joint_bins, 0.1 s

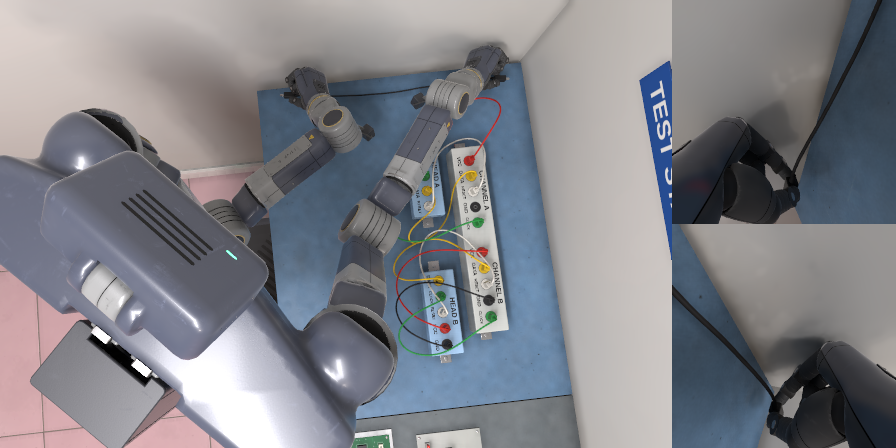R joints -21 44 21 41 -41 -31 -27, 731 -146 861, 41 -58 -70, 82 57 0, 1, tips 15 34 124, 16 57 126, 6 44 66, -10 42 59, -22 41 54. L joints -77 24 62 84 -73 -89 30, 421 185 862, -31 55 -78, -87 -50 -1, 0, tips 15 -37 124, 16 -59 126, 7 -44 63, -10 -41 57, -22 -42 51. Torso joints 646. Base. Camera 148 -143 2012, 9 7 -99, 61 -79 0

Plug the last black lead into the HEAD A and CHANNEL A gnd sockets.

126 132 132 140 138 108 124 0 128 128 128 128 128 128 128 128 128 128 128 128 129 128 127 124 127 128 145 136 125 119 0 128 128 128 128 127 128 128 128 128 128 128 128 128 128 128 128 128 128 128
